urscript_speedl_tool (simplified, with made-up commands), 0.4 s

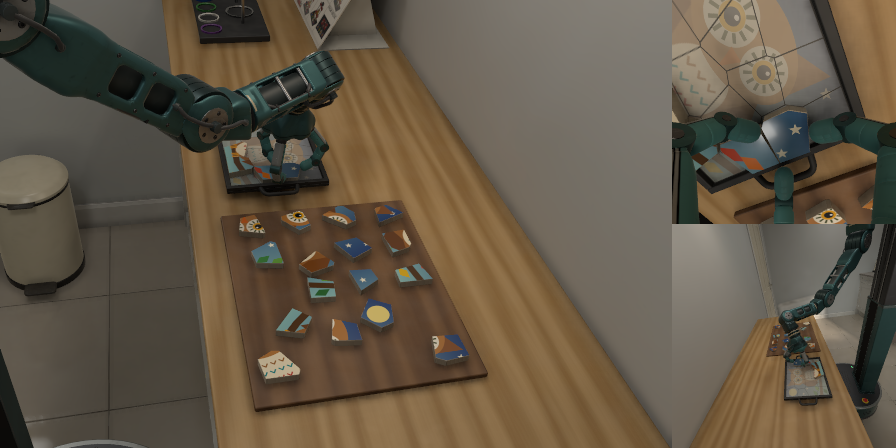R -39 781 1119, 0 100 1, 72 1 -70, 50, tips 0 -32 139, 29 17 138, -29 17 137. Base. Camera 809, 4 63 78, 100 -7 0

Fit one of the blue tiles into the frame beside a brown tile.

speedl(in_tool([-0.007, 0.008, -0.043, -0.02, -0.01, 0.06]), a=5)
rq_move(165)
set_thumb([0.000, 0.000, 0.000])
set_index([0.002, 0.002, 0.004])
set_middle([-0.002, 0.003, 0.005])
set_base([0.000, 0.000, 0.000])
